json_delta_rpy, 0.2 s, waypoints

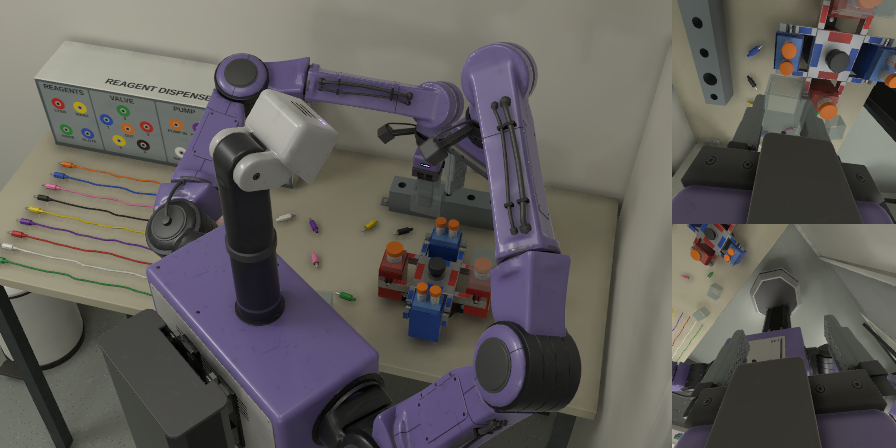R 333 -130 560, 0 0 -100, 0 -100 0, 94. L 545 177 220, -1 1 -100, -86 -52 0, 45. Base. Camera -333 -680 1414, 42 55 -72, 78 -63 -2

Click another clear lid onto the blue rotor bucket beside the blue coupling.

{"right": {"position": {"x": 0.0, "y": -0.3, "z": 0.0}, "rotation": {"roll": 0.1, "pitch": 0.0, "yaw": 0.0}}, "left": {"position": {"x": 21.6, "y": -32.3, "z": -18.1}, "rotation": {"roll": -0.5, "pitch": -0.5, "yaw": 4.0}, "grip": 0.37}, "base": {"forward": 0.1, "left": 0.0, "turn_left": 0.0}}
